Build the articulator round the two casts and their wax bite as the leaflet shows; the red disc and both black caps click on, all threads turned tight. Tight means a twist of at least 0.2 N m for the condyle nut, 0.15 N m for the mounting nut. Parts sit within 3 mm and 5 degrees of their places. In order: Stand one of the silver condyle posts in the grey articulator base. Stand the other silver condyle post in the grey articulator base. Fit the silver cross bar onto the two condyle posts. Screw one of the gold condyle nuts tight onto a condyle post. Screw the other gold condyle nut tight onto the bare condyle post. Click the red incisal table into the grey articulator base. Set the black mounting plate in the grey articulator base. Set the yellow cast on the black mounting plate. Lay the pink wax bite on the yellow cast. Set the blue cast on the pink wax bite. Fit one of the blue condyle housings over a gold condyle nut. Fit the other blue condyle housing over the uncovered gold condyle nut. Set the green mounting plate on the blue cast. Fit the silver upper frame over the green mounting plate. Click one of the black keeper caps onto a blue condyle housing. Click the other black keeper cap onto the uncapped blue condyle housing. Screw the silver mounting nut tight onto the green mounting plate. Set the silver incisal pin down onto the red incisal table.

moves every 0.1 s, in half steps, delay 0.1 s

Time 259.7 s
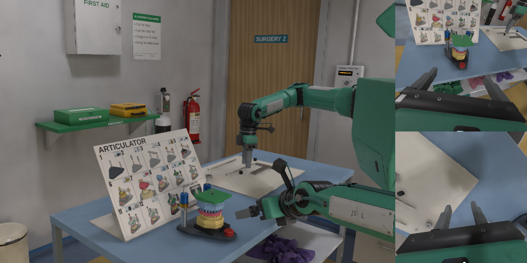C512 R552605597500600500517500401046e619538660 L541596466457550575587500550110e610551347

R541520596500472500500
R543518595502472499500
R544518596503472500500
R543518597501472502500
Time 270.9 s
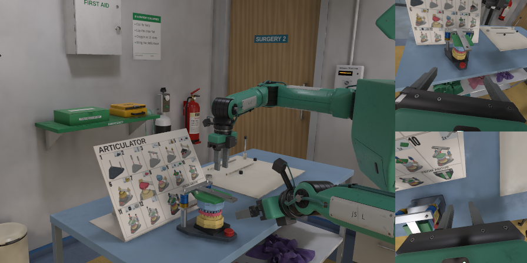C512 R524597558500600500565500576035e578536634 L541596466457550575587500550110e611552347

R534522599
R534522599
R535524600
R532522600
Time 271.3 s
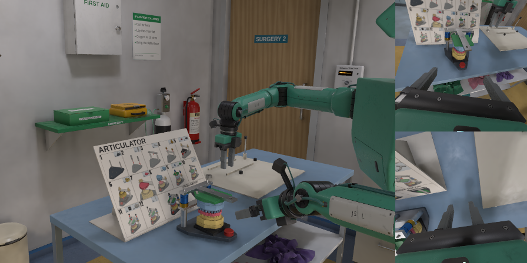C512 R531603580500600500565500576035e594537648 L541597466457550575587500550110e610552347

R532522600
R534522599
R534522599
R532522600e571498528
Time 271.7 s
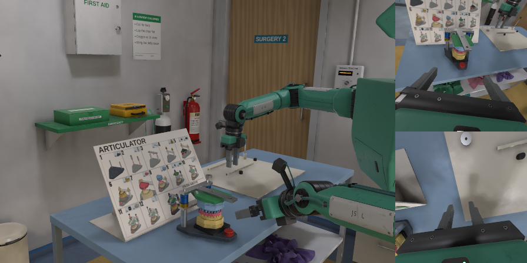C512 R538608602500600500565500576035e611539657 L541596467457550575587500550110e610552347

R531522598e565494522
R533522597
R533524597
R533522597
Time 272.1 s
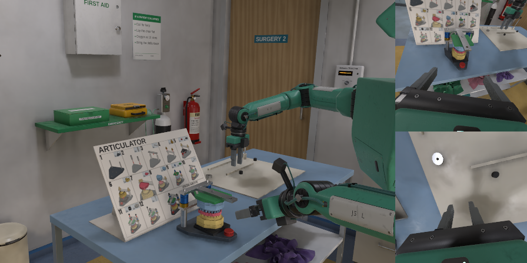C512 R545613624500600500565500576035e627539663 L541597467457550575587500550110e610552347

R532520593
R529522585
R520524562
R515526538
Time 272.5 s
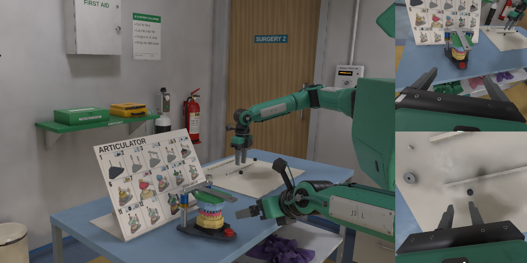C512 R551618642500600500565500576035e639539665 L541596467457550575587500550110e610552347

R507516517
hold
hold
hold
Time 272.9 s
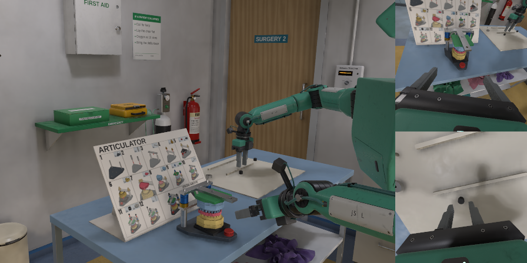C512 R553623650500600500565500576035e640540665 L541596467457550575587500550110e610552347

R502498499
R500498497
R499498496
hold
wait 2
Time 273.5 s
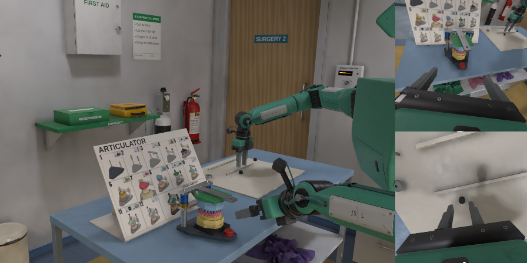C512 R553623649500600500565500576035e640540665 L541596467457550575587500550110e610552347

R504518502
R503536505
R502540503
R501532502
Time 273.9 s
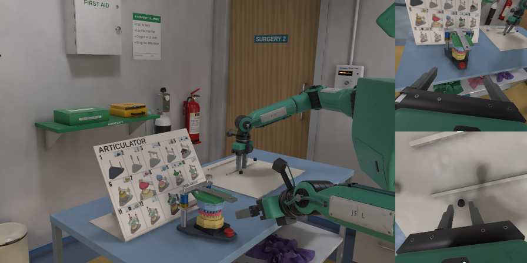C512 R553627650500600500565500576035e639541665 L541596467457550575587500550110e610552347

R502516499
hold
R503498498
R502498499500500500465
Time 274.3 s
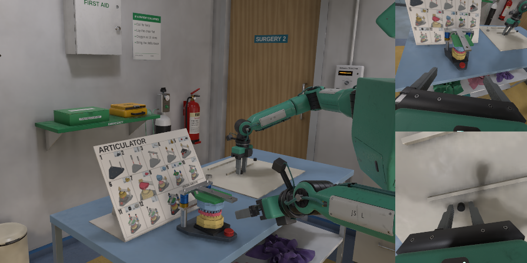C512 R553631650500600500565500576035e638542665 L541596467457550575587500550110e610552347

R502498499
hold
hold
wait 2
R499470496
